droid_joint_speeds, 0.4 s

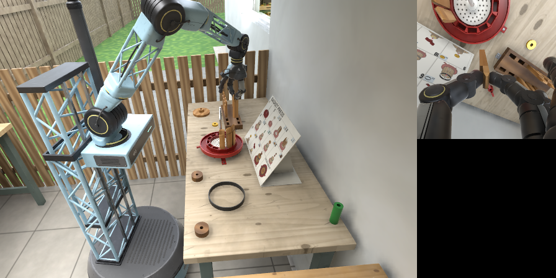R joints 5 36 54 99 -27 61 -73, 596 381 284, -5 6 -100, -64 76 8, 3, tips 0 -15 175, 30 94 176, 0 11 178, -30 94 176. Torso joints 508. Base. Camera 641 -891 829, -14 83 -54, 99 12 -6

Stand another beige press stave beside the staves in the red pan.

[0.42, 0.05, 0.41, 0.09, -0.19, 0.25, -1.44, 1.00, 0.000, 0.000, 0.000, 0.000, 0.000, 0.000, 0.000, 0.000, 0.000, 0.000, 0.000, 0.000, 0.000, 0.000, 0.000, 0.000]
